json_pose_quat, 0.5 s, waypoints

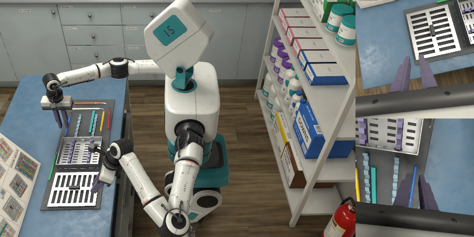R 628 -83 68, 0 0 -100, 100 3 0, 18. L 405 321 149, 47 -3 -88, -5 -100 0, 20. Base. Camera 114 1128 1299, -1 -72 -70, -100 0 2
{"right": {"position": [0.628, -0.083, 0.068], "rotation": [0.001, 0.697, 0.717, 0.000], "gripper": 0.018}, "left": {"position": [0.405, 0.321, 0.149], "rotation": [0.007, 0.970, -0.026, 0.242], "gripper": 0.020}, "base": [0.000, 0.000, 0.000]}

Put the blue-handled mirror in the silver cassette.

{"right": {"position": [0.628, -0.083, 0.028]}, "left": {"position": [0.404, 0.321, 0.149], "rotation": [0.008, 0.970, -0.027, 0.242]}}
